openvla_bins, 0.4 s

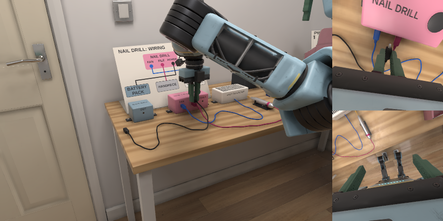R 531 -323 725, 5 92 38, 97 -13 19, 110. L 111 -49 837, 4 93 38, 90 -20 39, 13. Base. Camera 1132, -5 -92 -38

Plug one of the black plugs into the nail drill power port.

128 128 128 128 128 128 255 174 126 148 128 138 132 0 128 128 128
